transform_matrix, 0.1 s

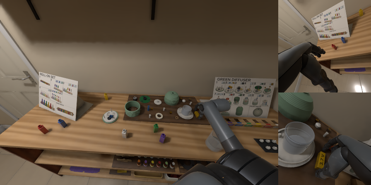R 365 -653 31, -1 0 -100, 79 -61 -1, 40, tips 17 8 124, 27 85 125, 6 43 75, -13 40 67. L 427 428 291, -1 1 -100, -100 0 1, 96, tips 17 13 122, 29 -106 123, 6 -107 125, -18 -107 121. Base. Head -25 38. Camera 128 -37 611, 71 -33 -62, -43 -90 0
right matrix: 0.613 0.790 -0.009 0.365 0.790 -0.613 0.001 -0.653 -0.005 -0.008 -1.000 0.031; gripper: 0.040; thumb: 0.017 0.008 0.124; index: 0.027 0.085 0.125; middle: 0.006 0.043 0.075; ring: -0.013 0.040 0.067
left matrix: -0.001 -1.000 -0.005 0.427 -1.000 0.001 0.010 0.428 -0.010 0.005 -1.000 0.291; gripper: 0.096; thumb: 0.017 0.013 0.122; index: 0.029 -0.106 0.123; middle: 0.006 -0.107 0.125; ring: -0.018 -0.107 0.121
base: 0.000 0.000 0.000
head: -0.440 0.667

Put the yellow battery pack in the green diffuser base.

right matrix: 0.612 0.791 -0.009 0.366 0.791 -0.612 -0.001 -0.653 -0.006 -0.006 -1.000 0.022; thumb: 0.017 0.007 0.124
head: -0.438 0.667
